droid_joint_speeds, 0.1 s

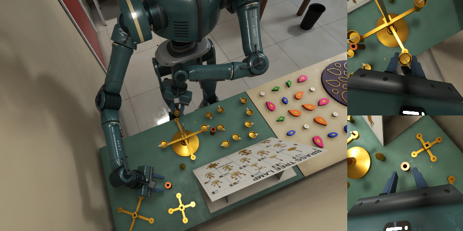R joints 38 41 -28 56 -100 76 -75, 556 -353 79, 22 50 -84, 91 -41 -1, 41. L joints 57 -7 -93 102 -142 88 66, 293 -170 135, 28 -25 -93, -66 -76 0, 32. Torso joints 452. Base. Camera 691 -263 913, -45 8 -89, 36 93 -9

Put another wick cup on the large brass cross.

[0.02, -0.04, -0.01, -0.07, -0.01, -0.02, -0.03, 0.62, -0.02, -0.01, -0.02, -0.04, -0.02, -0.04, -0.01, 1.00, 0.000, 0.000, 0.000, 0.00]
